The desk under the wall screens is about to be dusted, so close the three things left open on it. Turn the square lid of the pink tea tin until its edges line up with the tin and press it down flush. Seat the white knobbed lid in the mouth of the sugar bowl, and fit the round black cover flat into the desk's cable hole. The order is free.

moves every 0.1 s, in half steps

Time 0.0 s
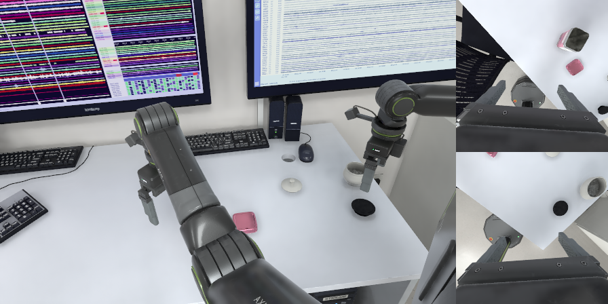C535 R586630400500600500562500578110e658579393 L463623373500600500562500578110e496595312

R502498496 L500498496
R494500499500502500500 L497496496
R484504501502504501500 L493494496501500503500
R465510507504510502500 L486490497501500507500
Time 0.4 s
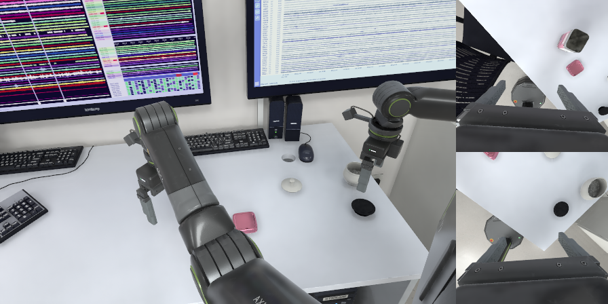C535 R583631400500600500564500577110e657583392 L462622373498600500562501578110e496594312

R443518512504516502500 L475484497502500510500
R421524515504520506500 L463476498502500514500
R409528518503522513500 L453470497500502518500
R404530519504524515500 L447464494501502521500
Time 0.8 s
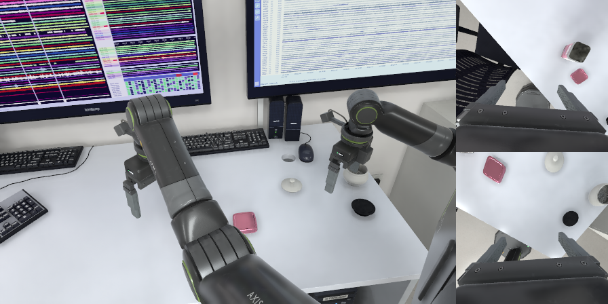C535 R566637405493600502575504566110e637608386 L453617373487599501563508578110e493592313

R405530520505526513500 L445458493500500522500
R405528520505526512500 L445454493499500524500
R407528521507524508500 L445452493501500525500
R409530522508524502500 L444452491499500524500
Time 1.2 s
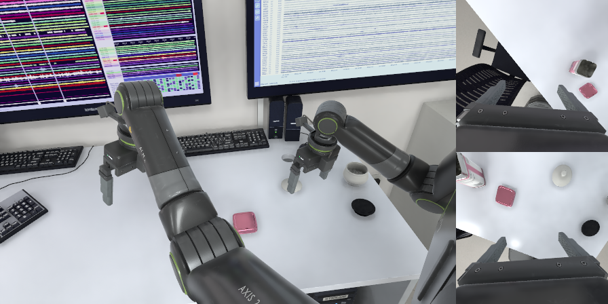C535 R547643409487599507585507552110e613622378 L442609372472596501561517578110e489589314

R409530522509526495500 L444448491499500524500
R409530522506528492500 L449446490499502524500
R412530521504528488500 L450446489497500523500
R413530522504526493500 L453446488498500521500
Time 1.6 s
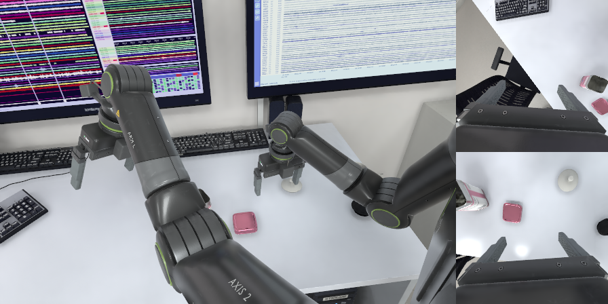C535 R527650414496599512594500534110e586625371 L430597370455589500557529577110e485584314

R411530523505526498500 L458446486498500521500
R416528521508524502500 L467452486497500519500
R424524518507522504500 L474462489497500514500
R441518516505516504500 L482472491499498511500
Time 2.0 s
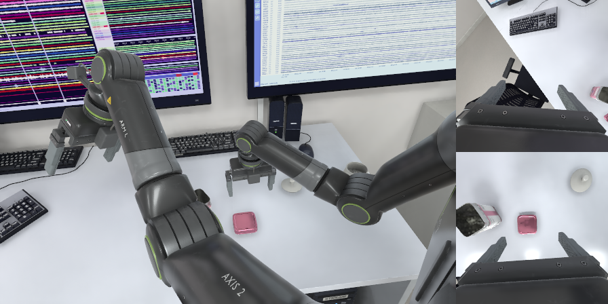C535 R506658419499599515599499515110e569620371 L421587369443582498552538577110e483581315

R463510511505510504500 L488480492
R484504505504506502500 L496490494501500503500
R495500502 L500496496
L502498496
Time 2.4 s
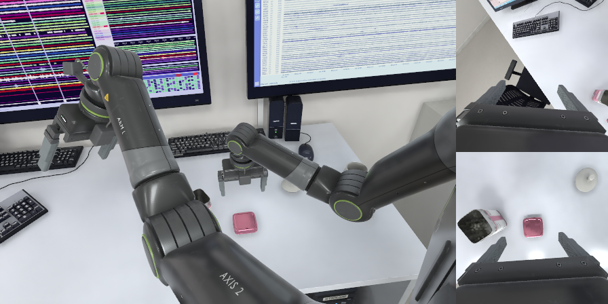C535 R503659420498599517599500512110e564618371 L420585368441581498551539577110e482580314

R503498499
hold
hold
hold
R502496496 L504498493
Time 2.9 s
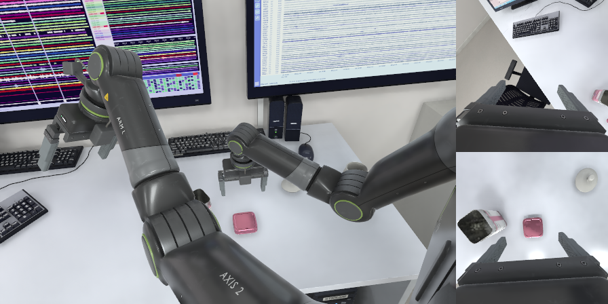C535 R503659420498599517599500512110e564618371 L420585368441581498551539577110e482580315

hold
hold
hold
R502500496
R502506496e496506503 L500506496e496502500
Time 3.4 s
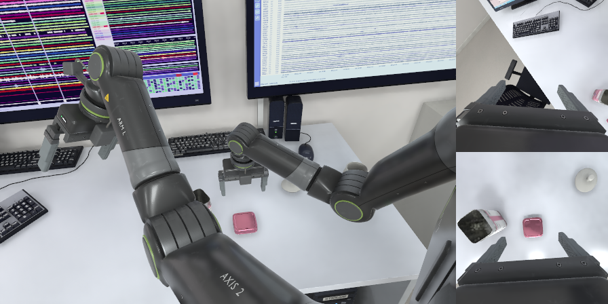C535 R503659420498599517599500512110e565618371 L420585368441581498551539577110e482580314

R501520498e496518505 L500520496e496516500
R501534498e496530505 L500536496e497530501
R499544497e496536503 L502546496e498538499
R499548497e495538502 L502548496e500540500
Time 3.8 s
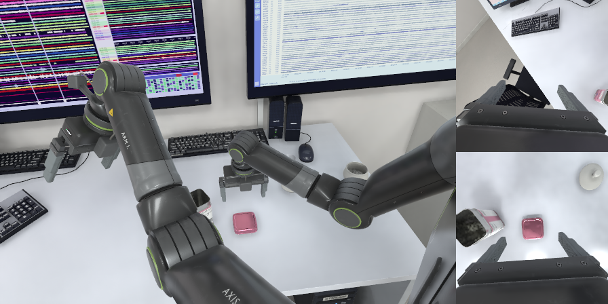C535 R503666420498599517599500512110e565625371 L420592368441581498551539577110e482588314

R501542498e496538503 L502542496e497536501
R502536496e496538505 L502536496e496534503
R502538496e496538503 L502538496e496534503
R501538498e496536505 L502538496e497534501
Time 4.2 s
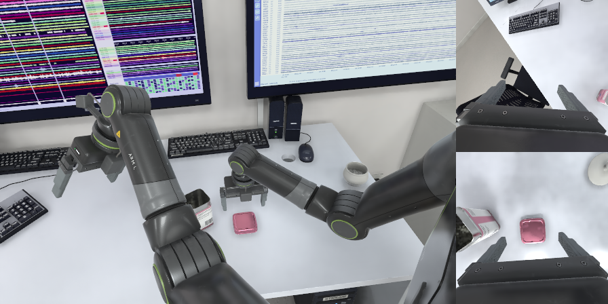C535 R503676420498599517599500512110e565634371 L420602368441581498551539577110e482597314

R501538498e496536505 L502540496e497534501
R501536498e496536505 L500538496e496534500
R501538498e496536503 L500538496e496534500
R501534498e496536505 L502534496e495532502
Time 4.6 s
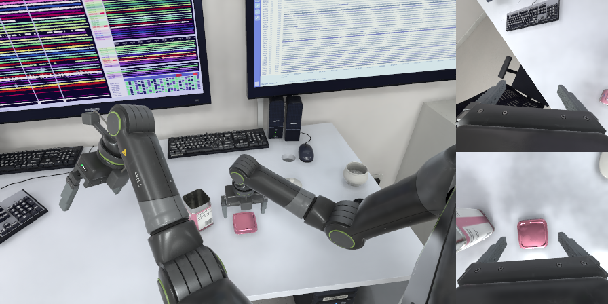C535 R503685420498599517599500512110e565643371 L420611367441581498551539577110e482606314

R502526496e496536505 L502526496e494528504
R499512497e496522505 L501512498e494514504
hold
R501496498
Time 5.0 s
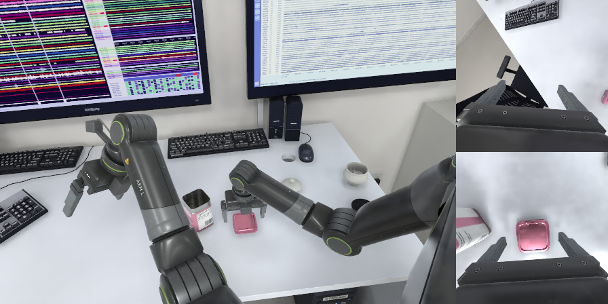C535 R503689420498598517599500512110e564648371 L420614368441581498551539577110e482610315

hold
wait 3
R502498496
hold
hold
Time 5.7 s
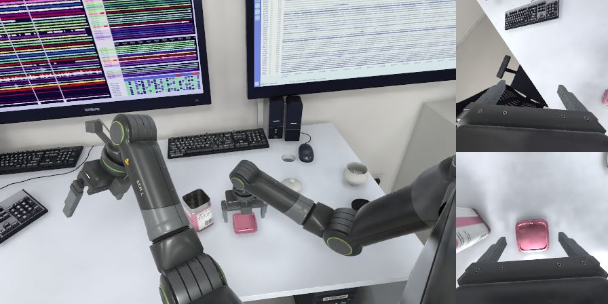C535 R503688420498599517599500512110e565648371 L420615368441581498551539577110e482610314

hold
R501504498
R501512498500502500500
R503520499
R503522499
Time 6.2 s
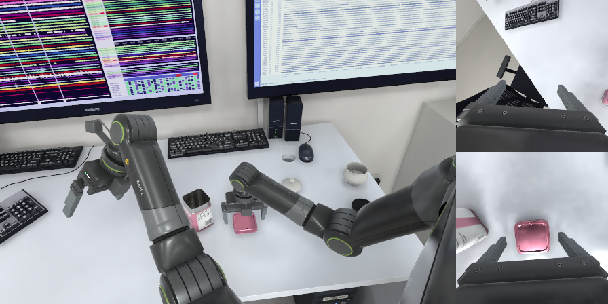C535 R503691420498599517599500511110e565649371 L420615368441581498551539577110e482610314

R503520499
R501514498
R501508498502500501500
hold
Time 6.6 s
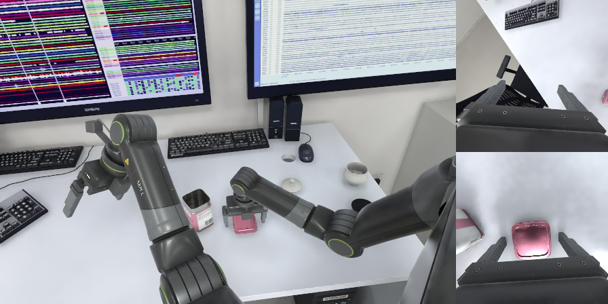C535 R503695421498598517599500511110e565649370 L420615368441581498551539577110e482610314

hold
R500496496500500500460
R500498496500500500460
R501498498500500500460
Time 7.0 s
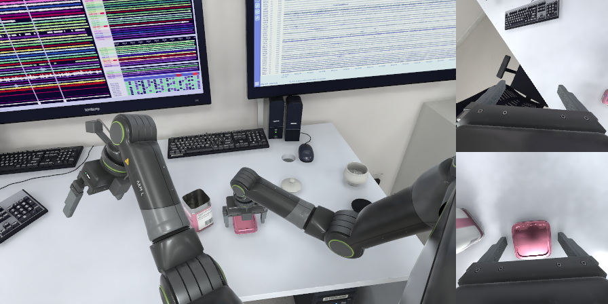C535 R503695420498598518599500511100e565649370 L420615368441581498551539577110e482610314

R501498498500500500460
R501498498500500500460
R501498498500500500460
R501498498500500500490
R501498498500500500490
R501498498500500500490
hold
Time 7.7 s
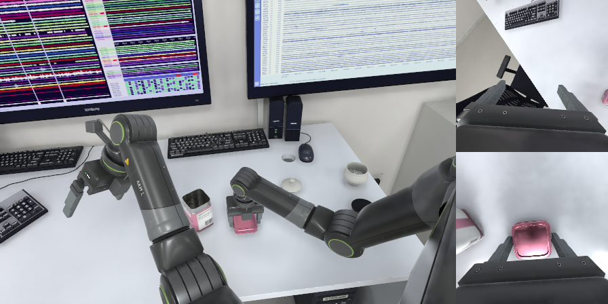C535 R503695421498598517599500511081e565649370 L420615368441581498551539577110e482610314

hold
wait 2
R502486496
R502470496
R501448498500496500500
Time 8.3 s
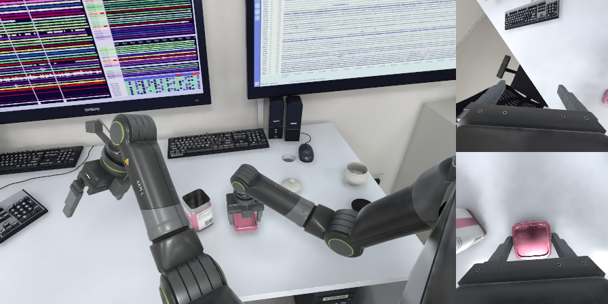C535 R503692420498598517599500511081e565649371 L420615368441581498551539577110e482610314

R499426497500490500500
R499410497500482500500
R496402498500478500500
R479404501502476501500
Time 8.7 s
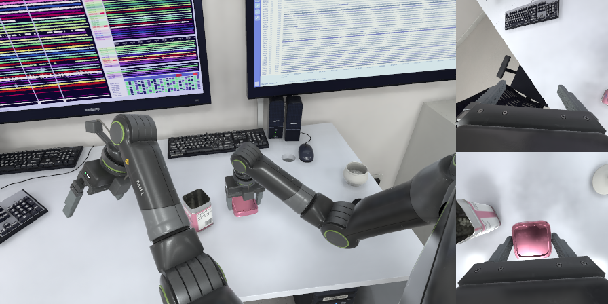C535 R502671421495598517597501525081e564646375 L420615368441581498551539577110e482610314

R459412502501474503500
R434434503500474500500
R414454507499476497500
R403468508501478498500
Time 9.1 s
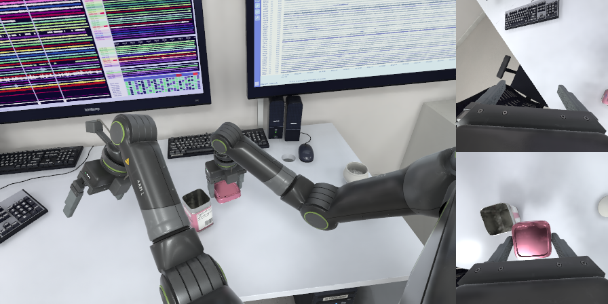C535 R487658422493599515590500543081e551635380 L420615368441581498551539577110e482610314

R403476506502478501500
R411482505502480501500
R422484504501482503500
R445488502501488503500
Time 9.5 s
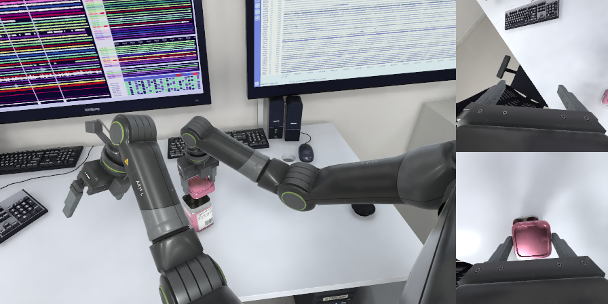C535 R468655424491598515583500555081e537620382 L420615368441581498551539577110e482610314

R468492502501492503500
R487496500
hold
R502498496
hold
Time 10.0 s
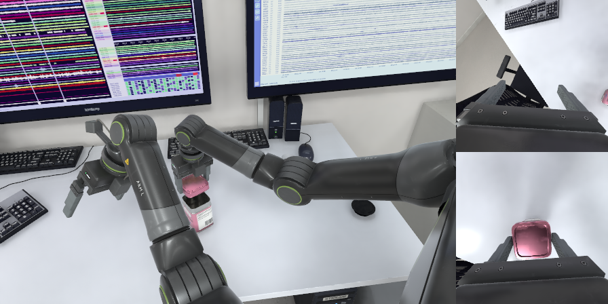C535 R465654424489598515582500557081e534616382 L420615368441581498551539577110e482610314

hold
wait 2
R504510497 L502498496
R504524495
R504536495499500497500
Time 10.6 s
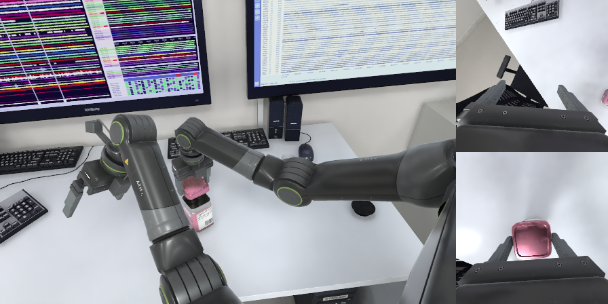C535 R465657424489598514582500557081e535617382 L420615368441581498551539577110e482610314

R504540495
R503534495
R503526495
R502512496
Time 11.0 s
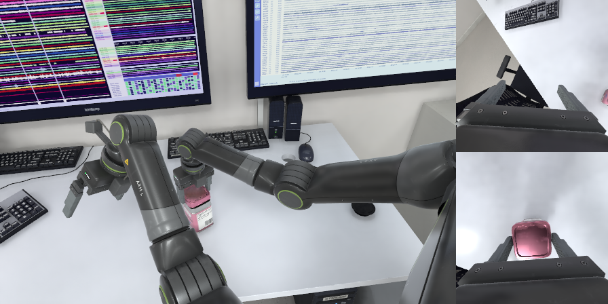C535 R465665424491599514582500557081e535618381 L420615368441581498551539577110e482610314

hold
hold
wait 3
R504496495
hold
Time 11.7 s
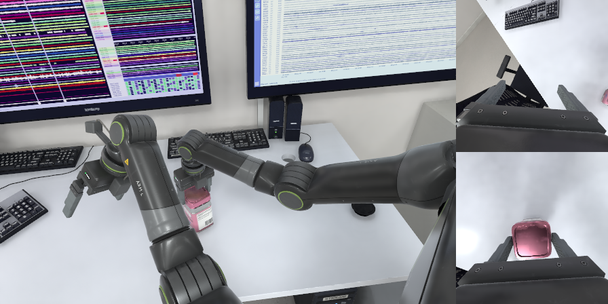C535 R465666424490599514582500557081e535618381 L420615368441581498551539577110e482610314

hold
hold
R502500496
R502504496
R504506497
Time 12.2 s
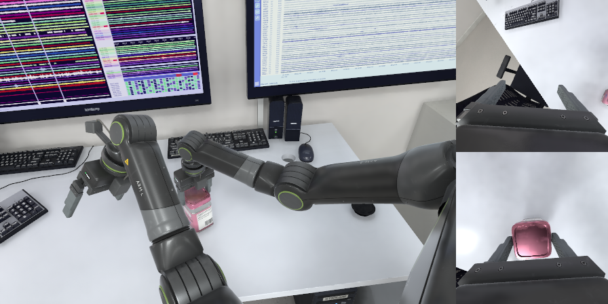C535 R465667424491599514582500557081e535618381 L420615368441581498551539577110e482610314

R504508497
R503508499
R502508496
R502506496
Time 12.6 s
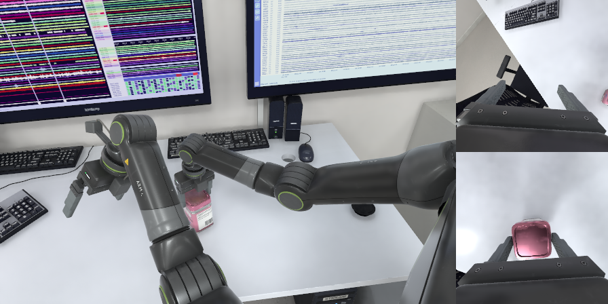C535 R465669424491599514582500557081e535618380 L420615368441581498551539577110e482610314

R502508496
R504508497
R504508497
R504508497
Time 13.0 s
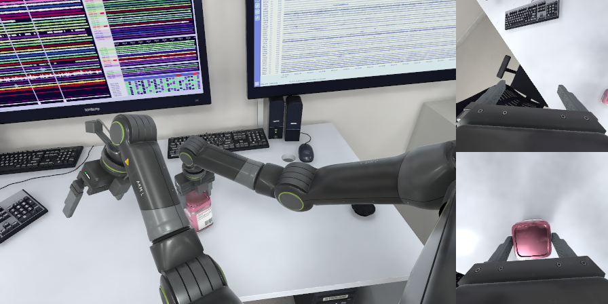C535 R465670424490598514582500557081e535618380 L420614367441581498551539577110e482610314

hold
R504498497
hold
hold
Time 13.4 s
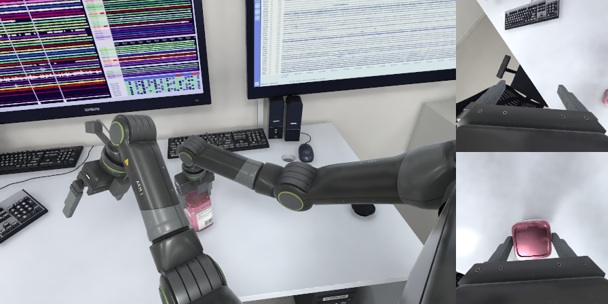C535 R465670424490599514582500557081e535618380 L420615368441581498551539577110e482610314

hold
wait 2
R504502497
R504508497
R504512497
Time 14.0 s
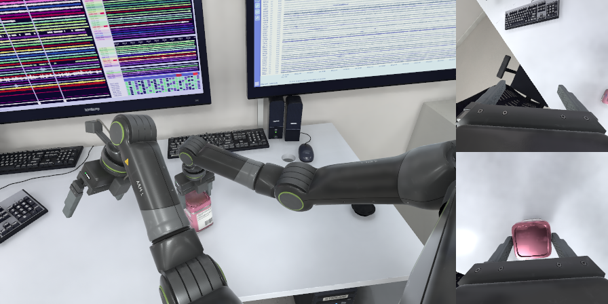C535 R465670424490598514582500557081e535618380 L420614367441581498551539577110e482610314

R504516497
R504518497
R504520497
hold
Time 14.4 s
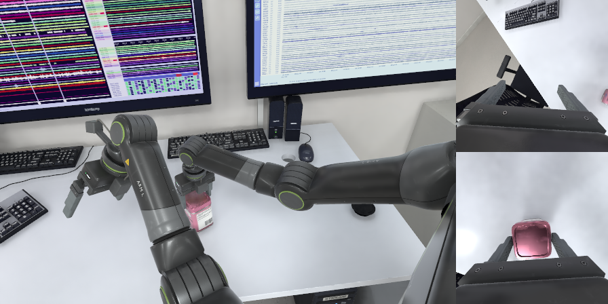C535 R465671424490598514582500557081e534618380 L421614367441581498551539577110e482610314

R504520497
R504522497
hold
hold
R504512497500500500517
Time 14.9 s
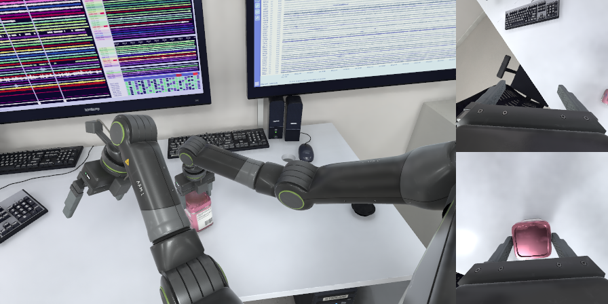C535 R465671424490598515582500557081e534617381 L421614367441581498551539577110e482610314

R504502497
R504490497
R505474498500502500500
R522450504499508502500
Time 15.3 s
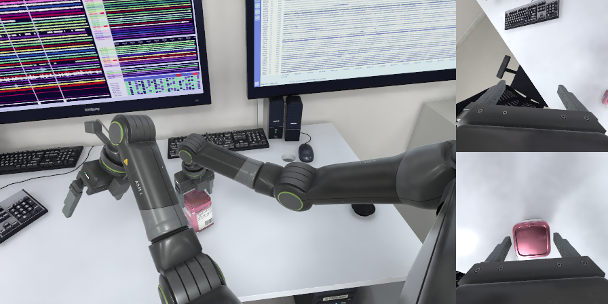C535 R465667425490599514583500556096e535619381 L420615368441581498551539577110e482610314

R544438515497514501500
R571450528496524500500
R590466540494534499495
R600486547494538499500
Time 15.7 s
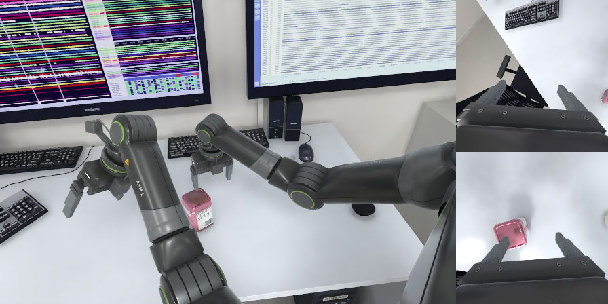C535 R479658430492599513591502541098e544624386 L420615367441581498551539577110e482610314

R601502548494536499488
R600514545494536499500
R601520543494536499494
R600524542494536499500
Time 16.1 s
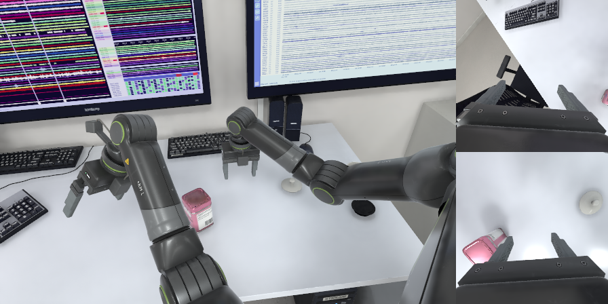C535 R503662442496599509599503511080e560629395 L420615368441581498551539577110e482610314

R599526544495536497494
R599524544494536499500
R598524541494536499493
R598526541494536499500
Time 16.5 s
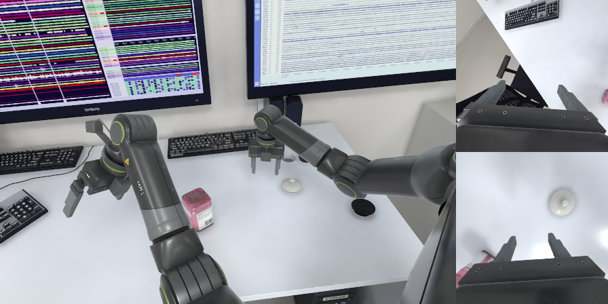C535 R522667451498600506599502487067e577631401 L420615368441581498551539577110e482610314

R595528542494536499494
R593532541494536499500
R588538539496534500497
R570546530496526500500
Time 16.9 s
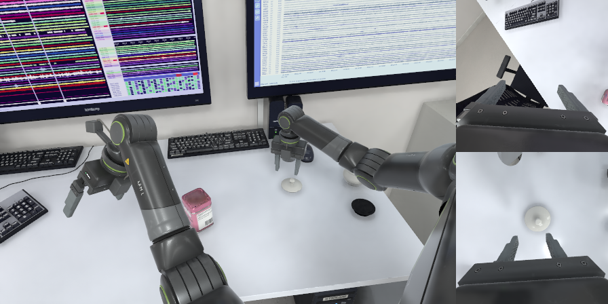C535 R543675461500600501592501461058e592630406 L420615368441581498551539577110e482610314

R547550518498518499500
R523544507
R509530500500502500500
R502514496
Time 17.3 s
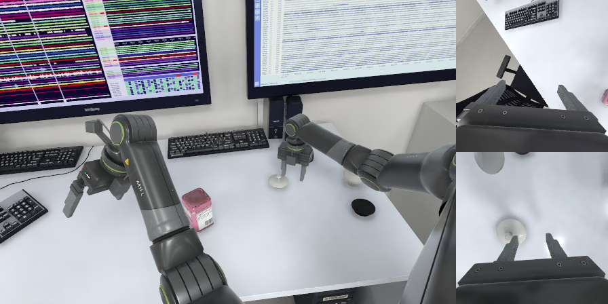C535 R549685464500600499588500453058e594630405 L420615368441581498551539577110e482610314

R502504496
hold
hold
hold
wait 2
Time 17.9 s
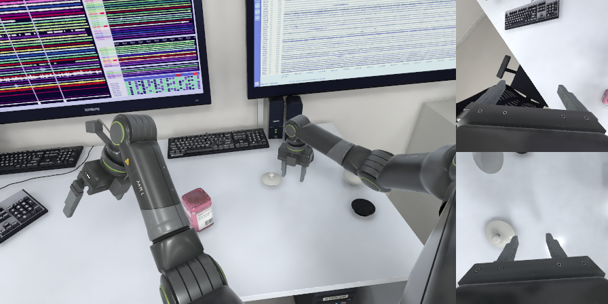C535 R549685464500600499588500453058e594630405 L420615368441581498551539577110e482610314

R497496496
hold
hold
hold
R496490500503498499500
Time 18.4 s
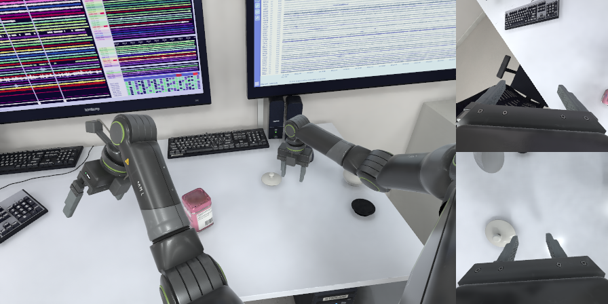C535 R549685464500600500588500453058e594630405 L420615368441581498551539577110e482610314

R489482504505496498500
R478472509508490497500
R466468515509484495500
R454476522512480495500
